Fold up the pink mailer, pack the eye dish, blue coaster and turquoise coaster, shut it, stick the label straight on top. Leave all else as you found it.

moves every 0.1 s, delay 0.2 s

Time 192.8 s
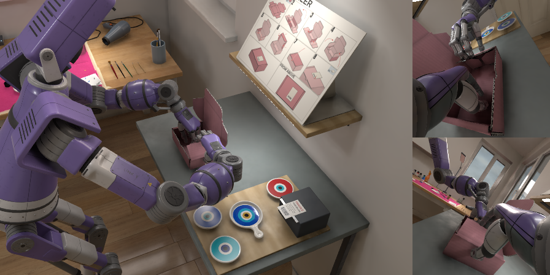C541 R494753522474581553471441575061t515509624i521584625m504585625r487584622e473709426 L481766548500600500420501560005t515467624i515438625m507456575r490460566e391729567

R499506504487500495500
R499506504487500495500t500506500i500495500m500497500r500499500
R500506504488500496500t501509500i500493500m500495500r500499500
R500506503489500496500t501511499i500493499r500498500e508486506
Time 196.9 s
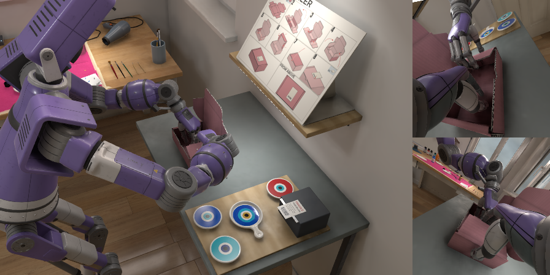C541 R493756524482593532466464587065t515507624i522588625m504584625r487589621e477702429 L481766548500600499420501560006t515468625i515438626m507457575r490460566e391729567

R502494498514500506500t500495500i499502500r500502500
R502494497514500506500t501497500i499500500m500503500 Li499497500
R502494496514500506500t500498500i500501500m500503500r500501500e492512497
R502495497514500506500t501500500e492512500
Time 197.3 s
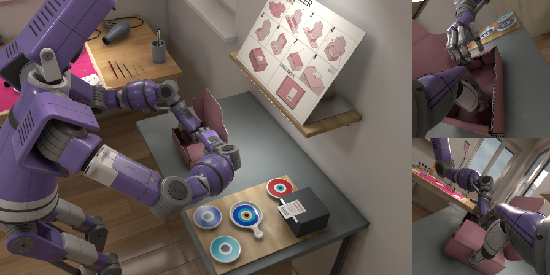C541 R494752524475583550470444577079t515497624i521592625m504591625r487592621e473708427 L481766548501600499420501560006t515469624i515439626m507457575r490460566e390729567

R502495497513500506500e491514503 Lt499503501
R502496497512500505500t500504501e489516505
R502497497512500505500e488517507
R502498497511500504500t500506501 Lt499502501
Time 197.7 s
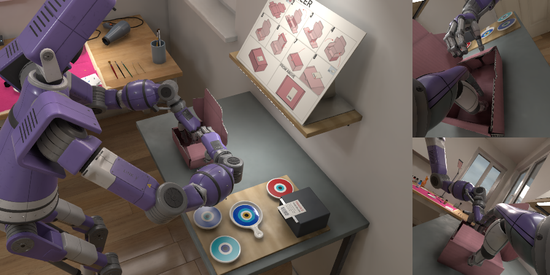C541 R494749523469570564475429565083t515495624i521593625m504593625r487594621e469714428 L481766548501600499420501560006t515468624i515438625m507456575r490460566e391729567

R501499499507500503500t500506501
Rt500507501
R500500501 Lt500502501
Rt500506500
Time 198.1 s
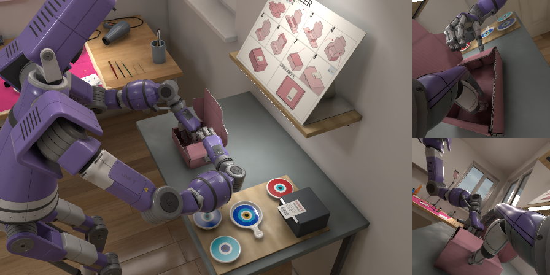C541 R494748522467561572478421557080t515498624i521593625m504593625r487594621e467718430 L481766548500600500420501560006t515468624i515438625m507456575r490460566e391729567

Rt500506500 Li500498501
R501501501t500501500i500497500m500497500r500497500 Li500499501
R501502500t500504500m500499500r500493500
R501502500t500507501i500495501m500498500
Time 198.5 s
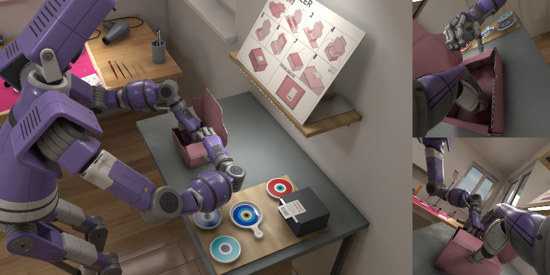C541 R494748522467562571478421558077t515501624i521593625m504593625r487593621e467717429 L481766548500600500420501560006t515468625i515438626m507457575r490460566e391729567

R501503499
R502503499t500508501i500496500m500497500r500497500
R502503499
R501503500 Lt500501500
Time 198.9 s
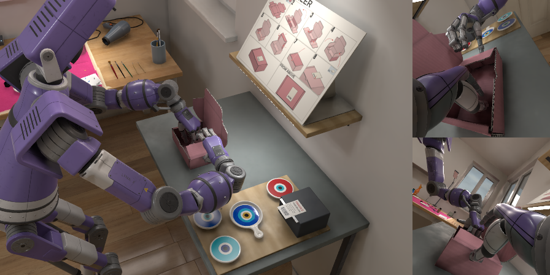C541 R494749521467562571478421558069t515505625i521587626m504590625r487587621e467718429 L481766548501600499420501560006t515468625i515438626m507457575r490460566e391729567

R501503500t500505500i500498500m500498500r500498500
R501503499t500505500m500498500r500498500
R502503499i500498500m500498500r500498500 Li500499500
R502503499t500505500i500497500m500497500r500497500
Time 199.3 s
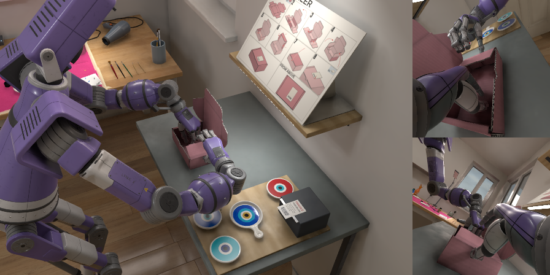C541 R495750521467562571478421558063t515509625i521585626m504588625r487584621e467718430 L481766548501600499420501560006t515468624i515439626m507457575r490460566e391729567

R501503500t500505499i500497500m500497500r500497500
R501503499i500497500m500497500r500497500
R501503499t500505499i500496500m500496500r500496500
R502503499t500506500i500496500m500495500r500495500 Li499499500
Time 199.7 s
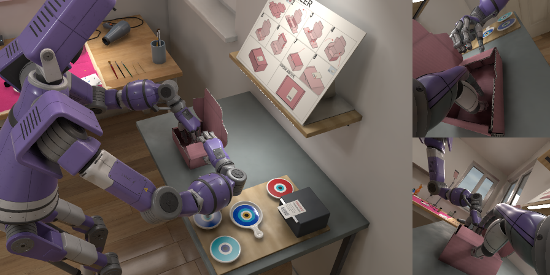C541 R495751520467562571478421558056t515512624i521582626m504584625r488581621e467718430 L481766548501600499420501560006t515468624i515438626m507457575r490460566e391729567

R501503499t500506500i500496500r500495500 Lt499500501
R501503499t500506500i500496500m500496500r500496500 Lt500500501
R501502500t500506499i500496499m500496499r500496500
Rt501506499i500496499m500496499r500496500
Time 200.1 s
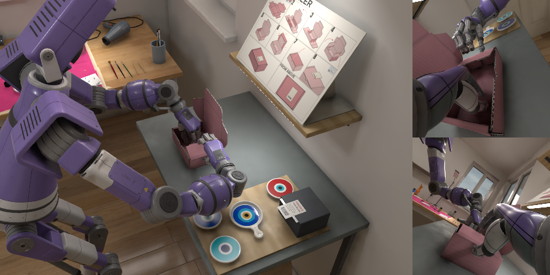C541 R495751519467562571478421558047t515516624i521577626m504579625r488575621e467718430 L481766548500600500420501560006t515467625i515438625m507456575r490460566e391729567

Rt501506500i500496500m500496500r500496500 Lt500501500i500501500
Rt501506499i500497500
Rm500498500r500498500
Rt500506499i500497500m500497500r500497500
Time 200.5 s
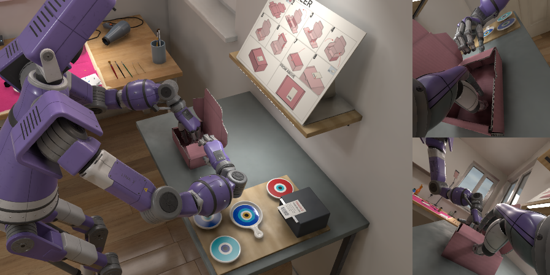C541 R495752519467562571478421558038t515520624i521572625m504575625r488571621e467718430 L481766548500600500420500560006t515468624i515438625m507456575r490460566e391729567

Rt500505500 Li500501500
Rt500505500i500498500
Rt500506500i500498500m500498500r500498500
Rt500506499i500497500m500497500r500497500
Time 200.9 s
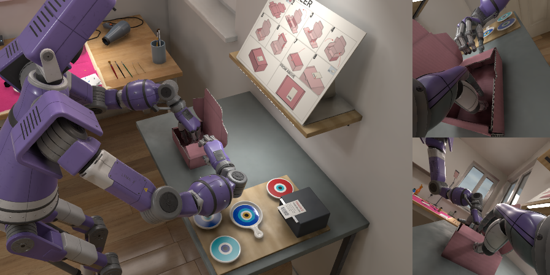C541 R495752519467562571478421558033t515523624i521569625m504572625r488568621e467718430 L481766548500600500420501560006t515468624i515438625m507456575r490460566e391729567

Rt500499500i500502500m500499500r500503500
hold
hold
Li500502500
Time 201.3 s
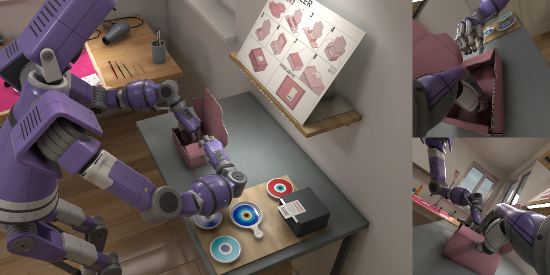C541 R495752519467562571478421558031t515523624i521569625m504570625r488569621e467718430 L481766548500600500420501560006t515468624i515438625m507456575r490460566e391729567

Rt500499500r500499500
R500502502495500498500i500496500m500496500r500496500
R499503504488500496500
R499503505484500494500m500496500r500496500
R499504505483500493500i500496500m500496500r500496500 Lt501499500
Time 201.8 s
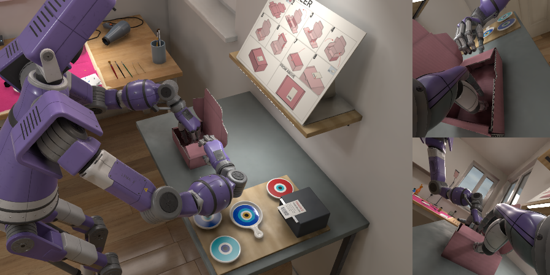C541 R495752520468566568476425561031t515522624i521569625m504568625r488568621e467717428 L481766548501600499420501560006t515468624i515439626m507457575r490460566e391729567

R499504505482500493500m500496500r500496500
R498505505482500493500i500496500m500496500r500496500 Li500501499
R499505505484500494500i500496500m500495500r500496500
R500505504486500494500i500496500m500501500r500496500
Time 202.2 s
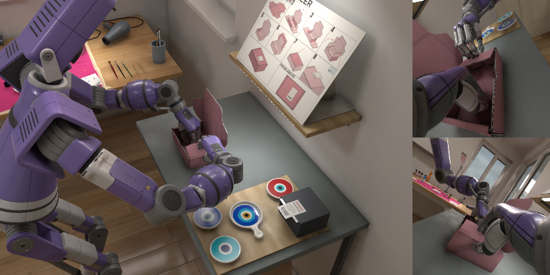C541 R495754521475583550470444577027t515522624i521564625m504564625r488563621e471711426 L481766548501600499420501560006t515468624i515439626m507457575r490460566e391729567

R500505503487500495500i500496500r500496500 Lt500499500
R500505503487500495500i500496500m500502500r500496500
R500506503488500496500i500496500r500501500
R500507501490500497500t500505500i500499500m500499500r500499500
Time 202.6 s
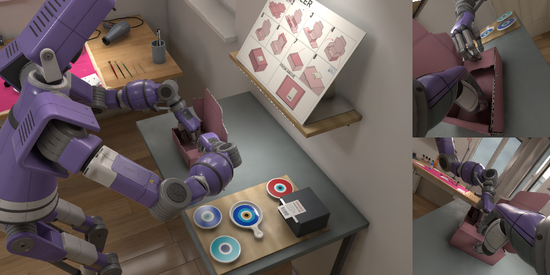C541 R494756521482593532466463587025t515522624i521560625m504564625r488559621e475706427 L481766548500600500420500560005t515467624i515439625m507456575r490460566e391729567

R500508500492500498500t500508499i500498499m500498499 Li500502500
R501508500492500497500r500499500
R501509500492500497500t500507499i500495499m500497500
R501508500492500497500r500498499 Li500501500
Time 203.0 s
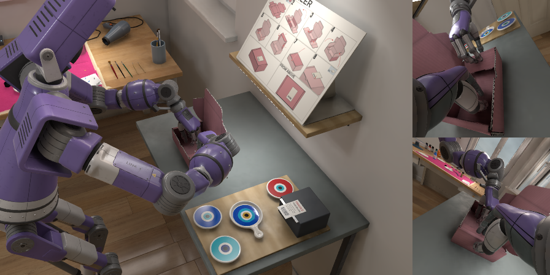C541 R494757521487597520465476591020t515526624i521559625m504563625r487559622e477703429 L481766548500600500420500560005t515467624i515439625m507456575r490460566e391729567

R501509499492500498500t500504500
R501510499492500498500i499495498
R501510498493500498500t500504499
R501509498494500498500t501504499i499495498m500499499r500499500 Lt500500501
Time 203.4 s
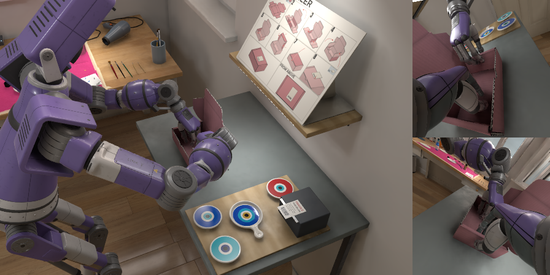C541 R494759521491599510464488593014t515529624i521557625m504560625r487558621e478701432 L481766548500600500420501560005t515467624i515439625m507457575r490460566e391729567

R502509496495500499500t501505498e502495504
R502510496495499499500t501506498i500493498r501498499
R503511495495500499500t501507498m500499499 Li500502500
R503513494495500499500t501508498i500492497m500498499
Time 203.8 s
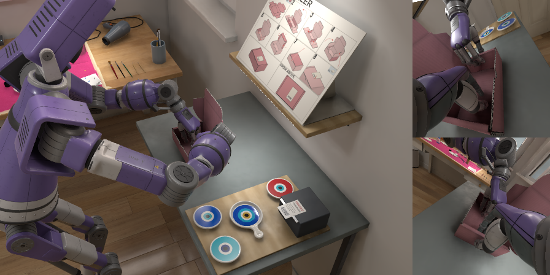C541 R494760521493600503464495593014t515530623i521557625m504560624r487559621e480698434 L480766548500600500420501560004t515466624i515438625m507457575r490460566e391729567

R503513494496500499500t501511497r500500501 Lt501502500
hold
Rt501512497
Rr500498499 Lt501502500
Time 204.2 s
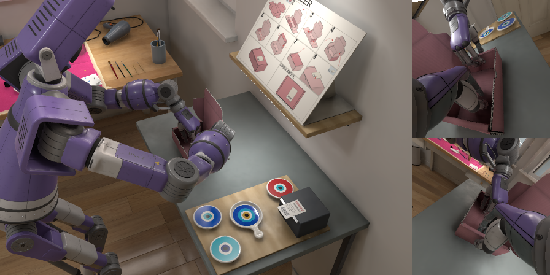C541 R495760521495600500464499593013t515531623i521557624m504560624r488559621e480698435 L480766548501600500420501560004t515467624i515439626m507457575r490460566e391729567

Ri499491497m500497499
R503510494t501515495i499489497m500496499
R503506495t501516495i499488497 Lt500501501
R503503496t502517494i499487496m500495498 Li499500500
R503501497t502517494i499486495
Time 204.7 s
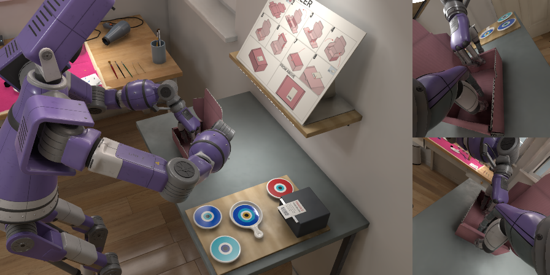C541 R495760521495600499464499593013t515532623i521558625m504561624r488560621e480698435 L481766548501600499420501560005t515468624i516440625m507457575r490460566e390729567

R502500497t502518493i499485494m500494498
Rt502519493 Lt500502501i499499500
Rt502520492
Rt503521491i499484493m500493497r500497499
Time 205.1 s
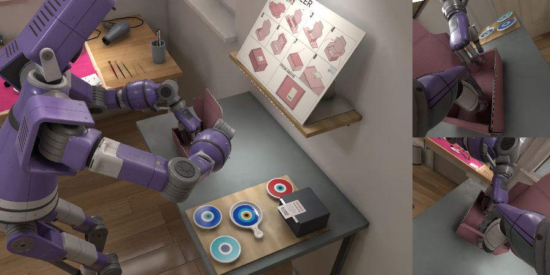C541 R495760521495600498464500593012t515532623i521558625m504560625r488560621e480697434 L481766548500600499420501560004t515467624i515439625m507457575r490460566e391729567

Rt503522491i499483493r500496499
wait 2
R501502500
R500504503t502516494i498487495m501495498 Lt500503500
R500507503t501511496i499490496m500497498r500498499
R500510502t501509498i499493498m500499500r500499500
R501513502t501507498i500496499m500501500r500501500 Lt500503501
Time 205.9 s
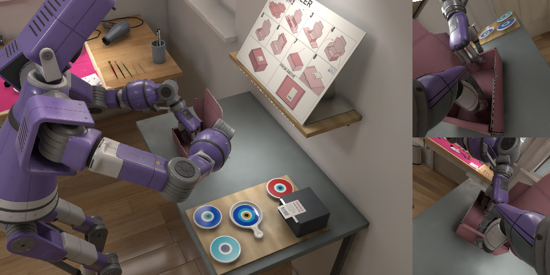C541 R494760521495600498464500593012t515531623i521557625m504559624r488559621e480697435 L481766548500600500420500560004t515467624i515439625m507457575r490460566e391729567

R500516501t500506499i499498500m500502501r500501501
R500518501t500505499 Li499498500
R500517501t500505499i500498500
R500514500t500505499
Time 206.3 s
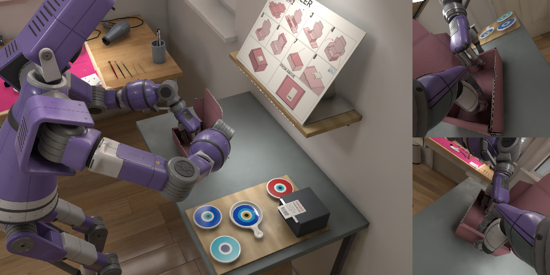C541 R494762522495600498464500593017t515527624i521557625m504560624r487559621e480699436 L481766548501600499420501560005t515468624i515439625m507457575r490460566e391729567

Rm500501500 Li499499501
Rt500506499
hold
R500507498t500509498m500499500
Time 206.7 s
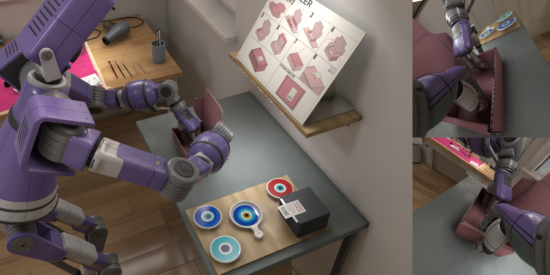C541 R494764523495600499464500593020t515525624i521559626m504562625r487560622e479700437 L481766548501600499420501560005t515468624i515440625m507457575r490460566e391729567

R501504497t501520495i499491497m500496499
R501500497t503530490i499486495m500493498r500498499 Li499497500
R502500496t503531488i499483493m500492497r500496499
R502500496t504531488i499480492m501490496
R502500495m501489496r501495498
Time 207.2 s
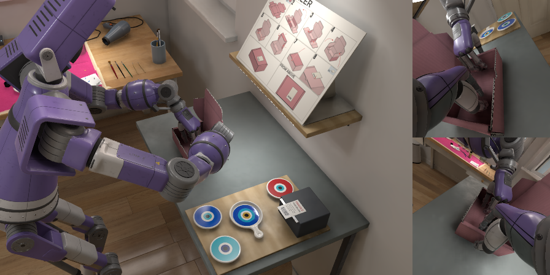C541 R494764522495600498464500593018t515528624i521560626m504562625r487561622e479699436 L481766548500600499420501560005t515467624i515439625m507457575r490460566e391729567

R503500494i498479492r501494498 Li499498501
R504500494 Lt500505502
R504500495
R505500495
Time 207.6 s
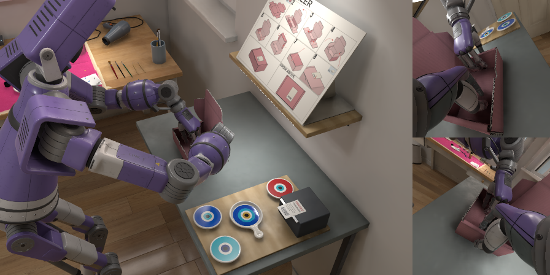C541 R494764521495600499464499593017t515529624i519561626m504562626r487561622e479700435 L481766548501600499420501560004t515467624i515438625m507457575r490460566e391729567

hold
Rt503528489i501477491 Lt500507501
hold
Lt500508501i500501500
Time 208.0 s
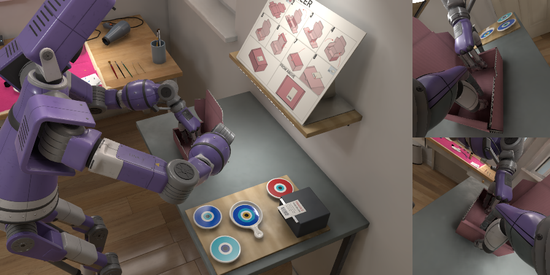C541 R495764520495600499463499593017t515529624i519560626m504562626r487561622e479700435 L481766548501600499420501560004t516465624i515437626m507457575r490460566e391729567

Lt499508501
Lt499508501
hold
Li500501500
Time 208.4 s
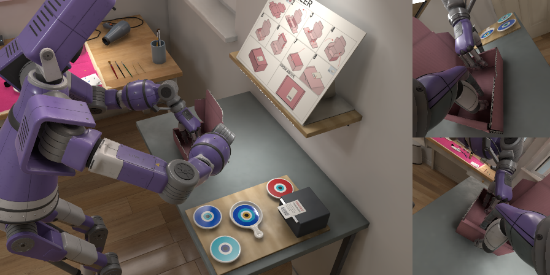C541 R495764520495600498464500593013t515531624i520558626m504559625r487559622e479699435 L481766548501600499420502560005t516467624i515438626m507457575r490460566e391729567

hold
Rt502525490i500482493m500493498r500498499
hold
Rt502526489i501480491 Lt498506502
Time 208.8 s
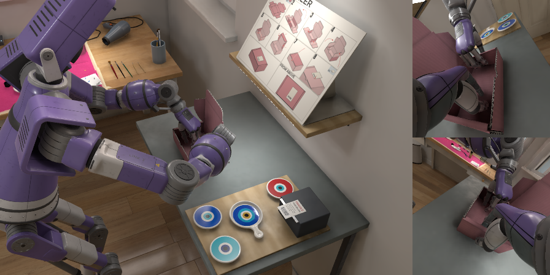C541 R495764519495600498464500593004t515535623i519554625m504555624r488556621e479699435 L481766548501600499420502560006t516468624i515438626m507457575r490460566e390729567

hold
R502500501 Lt498505502
R501502502498500499500 Lt498506501i500501499
R501504502497500499500
R501506501497500499500 Li500502499
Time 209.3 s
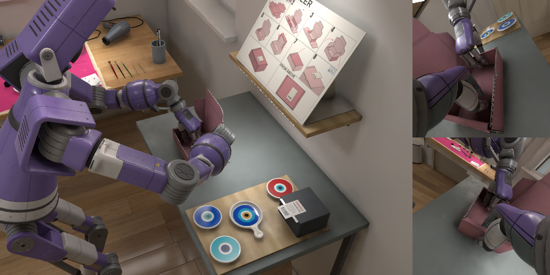C541 R495764520495600497464501593004t515535623i519553625m504554624r488556620e479699435 L481766548501600499420501560005t516467625i515437626m507457575r490460566e391729567

R500508501497500499500
R500510501497500499500
R500513501496500499500r500500501 Li500503500
R500515501496500499500
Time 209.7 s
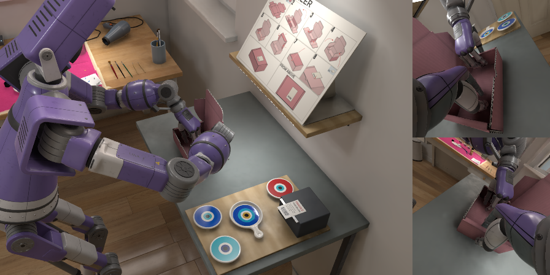C541 R495764520497600494464505593004t515534623i519552625m504554624r488555620e480699437 L481766548501600500420501560005t515467624i515437625m507456575r490460566e391729567

R500515501t503527488i501482492m500494497r500499500
R500515500498499500500r500497499
Li500503499
hold
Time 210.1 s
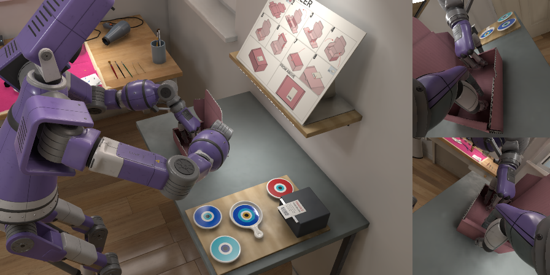C541 R495765520498600491464508593004t515533623i519551624m504552623r488554620e480698438 L481766548501600499420501560005t515467624i515438626m507457575r490460566e391729567

R501514499499500500500
hold
hold
R500511497500500500500t502517495i501491497m501498500 Lt499507502
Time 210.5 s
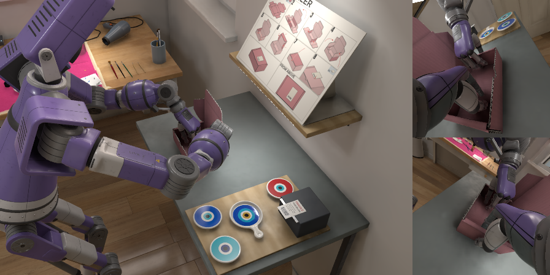C541 R495765520499600491464508593004t515532623i519550624m504552622r488553620e480698438 L481766548501600499420501560004t515467624i515439625m507457575r490460566e391729567

R500507495501500499500t500502500i500499500m500499500 Li500502500
R499504494502500499500t500499500i500501500m500501500r500501500e501499489 Lt499508502
R499500494502500500500i499499499m500499499r500500499
R499496493502500500500i499499499m500500499r500501500
